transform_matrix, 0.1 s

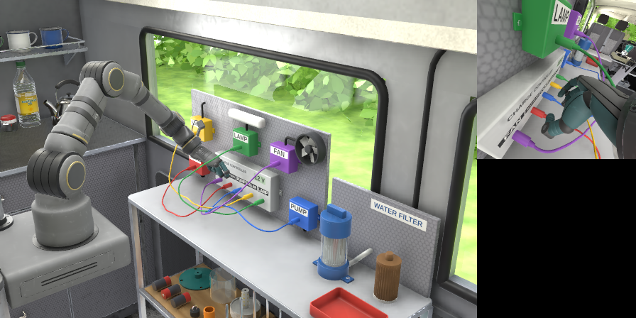R 574 84 104, 47 1 -88, 2 -100 0, 25, tips 13 14 91, 13 65 91, 6 36 62. Base. Camera -295 -1134 747, 57 74 -37, 79 -61 -1
matrix: 0.881 0.015 0.472 0.574 0.013 -1.000 0.009 0.084 0.472 -0.002 -0.881 0.104; gripper: 0.025; thumb: 0.013 0.014 0.091; index: 0.013 0.065 0.091; middle: 0.006 0.036 0.062
base: 0.000 0.000 0.000

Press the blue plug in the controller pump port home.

matrix: 0.881 0.015 0.473 0.542 0.012 -1.000 0.009 0.116 0.473 -0.002 -0.881 0.139; thumb: 0.013 0.013 0.090; index: 0.014 0.066 0.091; middle: 0.006 0.037 0.061
